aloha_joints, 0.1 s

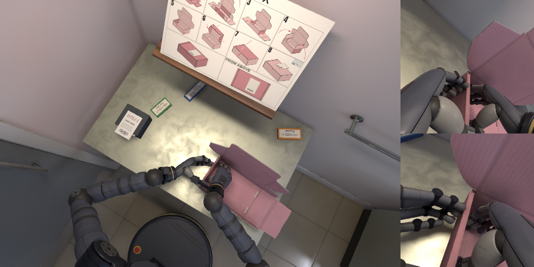R joints 55 6 -70 91 23 -82 80, 541 114 30, -1 26 -97, 100 -2 -2, 56, tips 11 12 124, 19 83 125, 4 82 125, -13 83 122, -28 85 109. L joints 5 49 -25 118 45 -21 96, 517 139 89, 27 -95 -17, -93 -30 23, 77, tips 15 -2 124, 21 -93 125, 4 -94 125, -13 -92 122, -27 -94 108. Torso joints 636. Base. Camera 434 114 1231, 17 13 -98, 63 -78 0
[0.096, 0.859, -0.445, 2.058, 0.786, -0.373, 1.680, 0.80, 0.015, -0.002, 0.124, 0.021, -0.093, 0.125, 0.004, -0.094, 0.125, -0.013, -0.092, 0.122, -0.027, -0.094, 0.108, 0.966, 0.099, -1.227, 1.593, 0.401, -1.426, 1.398, 0.58, 0.011, 0.012, 0.124, 0.019, 0.083, 0.125, 0.004, 0.082, 0.125, -0.013, 0.083, 0.122, -0.028, 0.085, 0.109, 0.636, 0.000, 0.000, 0.000]

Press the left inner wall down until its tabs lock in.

[0.116, 0.832, -0.469, 2.051, 0.783, -0.383, 1.671, 0.66, 0.015, -0.002, 0.124, 0.021, -0.091, 0.126, 0.004, -0.090, 0.125, -0.013, -0.092, 0.122, -0.027, -0.094, 0.108, 0.966, 0.055, -1.235, 1.551, 0.393, -1.413, 1.402, 0.59, 0.015, 0.011, 0.124, 0.021, 0.082, 0.126, 0.004, 0.082, 0.125, -0.013, 0.083, 0.122, -0.028, 0.085, 0.109, 0.636, 0.000, 0.000, 0.000]
